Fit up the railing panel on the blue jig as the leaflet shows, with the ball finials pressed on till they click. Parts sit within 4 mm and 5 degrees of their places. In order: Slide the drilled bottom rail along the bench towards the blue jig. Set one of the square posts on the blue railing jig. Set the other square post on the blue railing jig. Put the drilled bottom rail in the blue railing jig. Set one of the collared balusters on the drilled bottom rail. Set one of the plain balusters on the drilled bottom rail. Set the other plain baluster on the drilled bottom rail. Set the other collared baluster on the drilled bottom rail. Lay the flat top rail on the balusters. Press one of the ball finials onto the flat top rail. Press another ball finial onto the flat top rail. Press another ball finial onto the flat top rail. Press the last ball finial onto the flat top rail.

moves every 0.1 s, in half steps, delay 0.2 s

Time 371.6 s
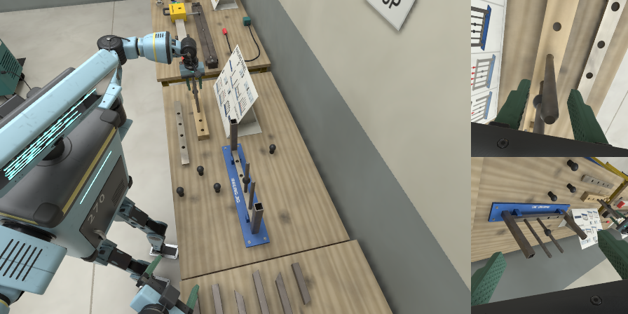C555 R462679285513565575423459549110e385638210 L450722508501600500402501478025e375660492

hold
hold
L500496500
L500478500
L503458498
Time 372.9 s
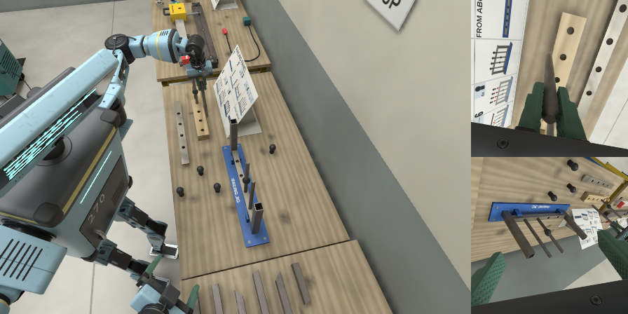C555 R463679285513565575423459549110e385638210 L464708487504600501402504478016e385660493

L518478393501500492500e534508501
L508482393501500492500
L507484391503500490500
L508486393503500490500
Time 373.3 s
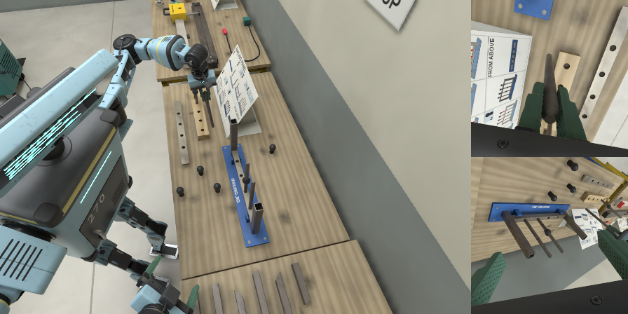C555 R463679285513565575423459549110e385638210 L469704461512599502403512478016e393661494

L518492393501500492500
L530496396501500492500
L548498402499500493500
L563502411501500494500
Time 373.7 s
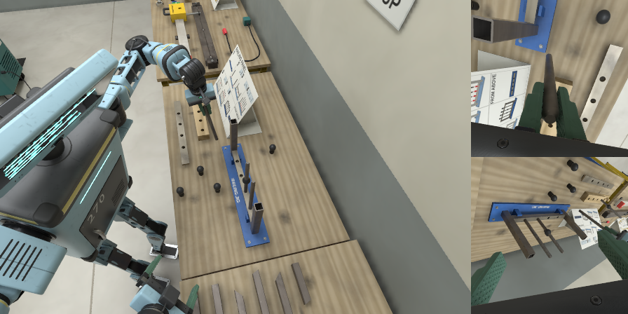C555 R462679285513565575423459549110e385638210 L474703438518598504404519479016e409661492

L573504421
L574504435500500497500e591504457
L558504455
L540504474
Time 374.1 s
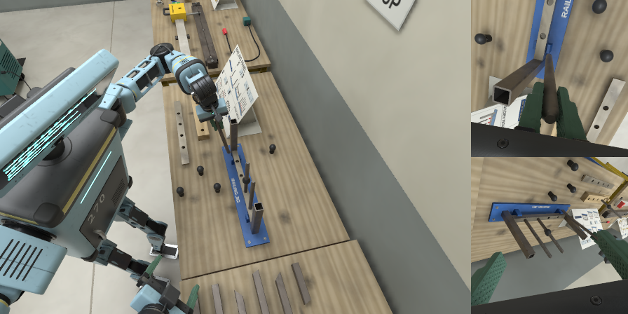C555 R463679285513565575423459549110e385638210 L488704423520598504405521478016e433664482

L521502488
hold
hold
hold
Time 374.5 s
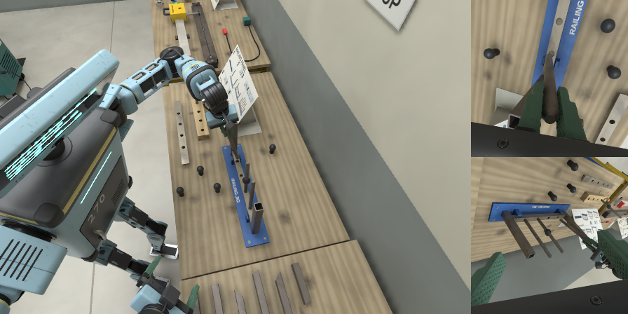C555 R463679285513565575423459549110e385638210 L494705419521598504405521478016e439664479

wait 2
L497508500496502498500
L497518500495502496500
L498520501
L500514500
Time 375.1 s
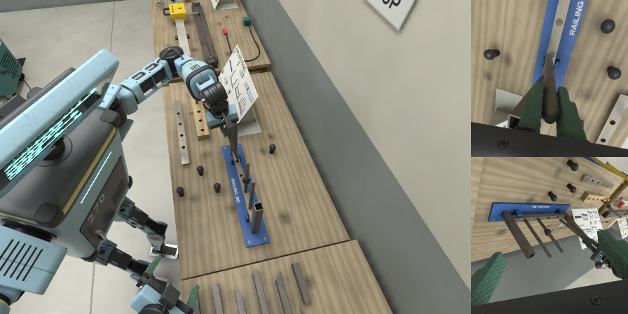C555 R463679285513565575423459549110e385638210 L493707419522598502405522479016e437665480

L499508498
L499506498498500501500
L508502501498500507500
L518500504498500514500
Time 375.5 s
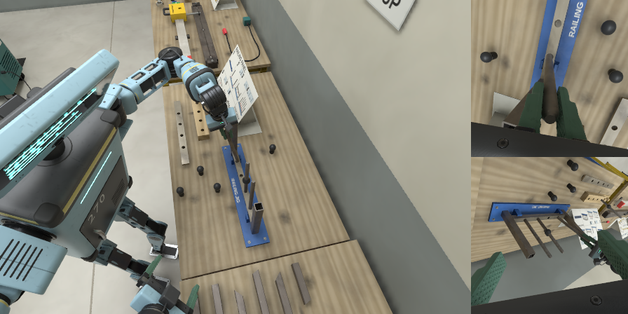C555 R463679285513565575423459549110e385638210 L493710419522598501405521479016e437665480

L528500504496500518500
L532500505495500519500
L531502507496500518500
L528506506497500515500
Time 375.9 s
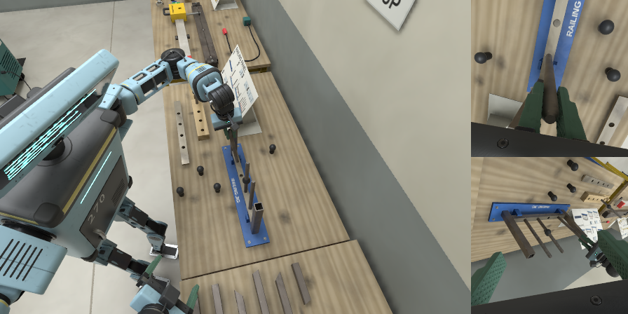C555 R463679285513565575423459549110e385638210 L499710421509600499403508478016e442666477

L518512504
L506514501
L500508500
hold
